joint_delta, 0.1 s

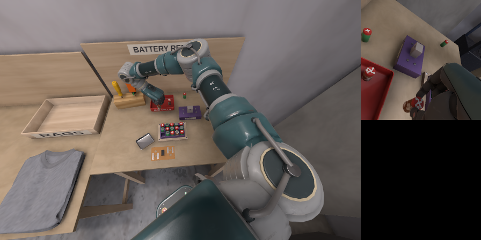R joints 91 24 -116 64 -83 104 -10, 571 -206 126, 0 2 -100, -67 -74 -1, 8, tips 15 30 124, 16 62 125, 6 45 63, -10 42 56, -22 42 51. Torso joints 802. Base. Head -35 56. Camera 114 -43 651, 46 -32 -83, -57 -82 0

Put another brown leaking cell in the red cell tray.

R477459480392440463347492t501512497i501489497m500500500r500502499l500500500 E501500
